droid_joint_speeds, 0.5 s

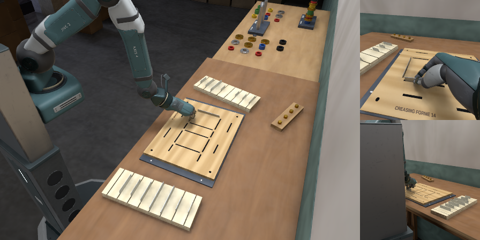R joints 51 47 126 -43 52, 417 -390 39, 61 0 -80, -1 -100 -1, 0, tips 15 41 124, 17 53 126, 7 45 63. Torso joints 708. Base. Camera -307 -861 769, 60 44 -66, 59 -81 0

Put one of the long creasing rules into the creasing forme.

[0.00, -0.01, 0.01, 0.00, 0.00, 1.00, 0.000, 0.000, 0.000, 0.000, 0.000, 0.000, 0.000, 0.000, 0.000, 0.000, 0.000, 0.000, 0.000]
